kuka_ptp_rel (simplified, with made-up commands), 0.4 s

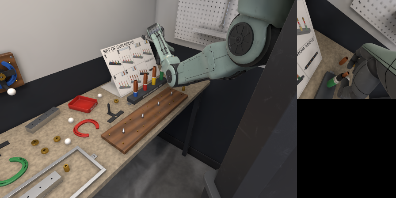R joints -12 46 67 -33 -94 56, 805 43 148, 0 0 -100, 61 -80 0, 18, tips 22 30 129, 23 83 130, 8 53 89, -13 48 79. Torso joints 680. Base. Camera -289 299 644, 81 -13 -57, -12 -99 5

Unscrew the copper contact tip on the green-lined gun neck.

PTP_REL {A1 0.05, A2 -0.08, A3 -0.09, A4 0.16, A5 0.17, A6 0.22}
